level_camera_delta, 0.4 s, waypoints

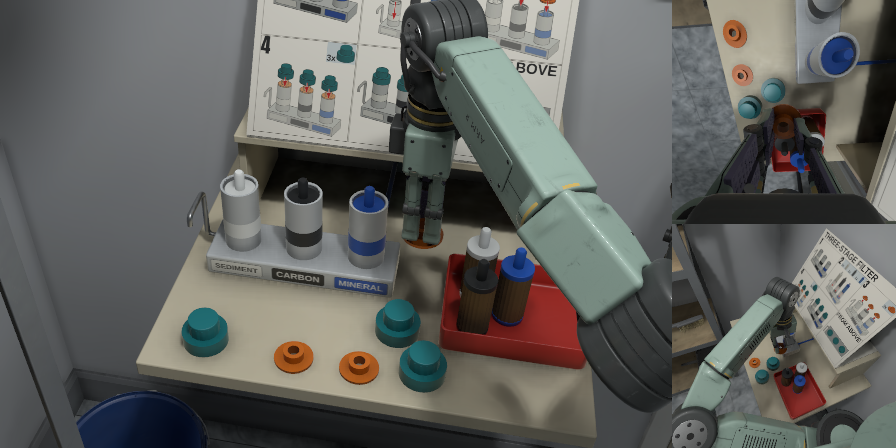R 116 611 730, 1 100 0, 25 0 97, 25. Base. Camera 791, 1 65 76, 100 -1 0

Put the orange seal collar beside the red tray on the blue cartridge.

R445480575500500501498 B499500500
